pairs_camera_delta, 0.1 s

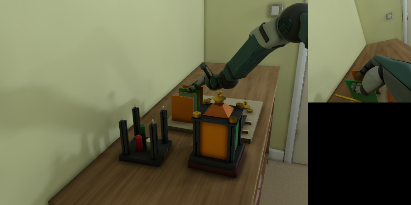R 160 -65 1254, -74 37 56, 43 -37 82, 12, tips 15 27 124, 15 66 126, 6 43 74. Base. Camera 1353, -6 -92 -38

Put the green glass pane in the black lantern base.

position x=+2 y=+11 z=+4 rotation rx=+0.0 ry=-0.1 rz=+0.0 grip=+1 thumb thumb_x=-1 thumb_y=-1 thumb_z=+0 index index_x=+0 index_y=+0 index_z=+0 middle middle_x=+0 middle_y=+0 middle_z=+0
